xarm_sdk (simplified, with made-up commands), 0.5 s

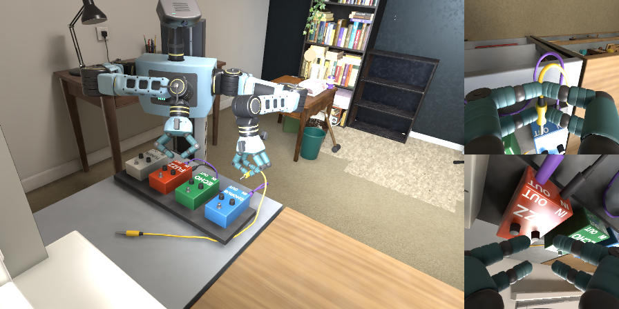R 526 109 843, 54 5 -84, -8 100 0, 24, tips 19 -20 109, 19 20 109, -19 20 109, -19 -19 109. L 508 343 801, 24 18 -95, 55 78 29, 0, tips 19 5 107, 19 -5 107, -19 -11 107, -19 11 108. Base. Camera 1282 299 1324, -86 -3 -50, -7 100 6
right.set_servo_cartesian([526.0, 108.7, 843.3, 179.7, 32.7, -175.8])
right.set_gripper_position(179)
right.move_thumb(18.5, -19.7, 109.2)
right.move_index(18.6, 20.1, 109.3)
right.move_middle(-18.6, 20.0, 109.0)
right.move_ring(-18.6, -19.5, 109.0)
left.set_servo_cartesian([508.3, 343.4, 800.6, 163.2, 5.1, 143.3])
left.set_gripper_position(0)
left.move_thumb(18.6, 4.7, 107.4)
left.move_index(18.6, -5.3, 106.7)
left.move_middle(-18.6, -11.1, 107.5)
left.move_ring(-18.6, 10.8, 108.1)
base.move(0.0, 0.0, 0.0)

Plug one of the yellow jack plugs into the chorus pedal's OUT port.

right.set_servo_cartesian([529.5, 107.5, 840.2, 180.0, 32.4, -176.7])
right.set_gripper_position(181)
right.move_thumb(18.5, -19.6, 109.4)
right.move_index(18.6, 20.3, 108.8)
right.move_middle(-18.6, 19.8, 108.9)
right.move_ring(-18.6, -20.2, 108.8)
left.set_servo_cartesian([513.6, 340.3, 767.6, 163.8, 4.0, 145.4])
left.move_thumb(18.6, -7.5, 95.9)
left.move_index(18.6, 11.0, 90.2)
left.move_middle(-18.6, 7.8, 90.2)
left.move_ring(-18.6, -8.6, 89.6)
base.move(-0.1, 0.0, 0.0)
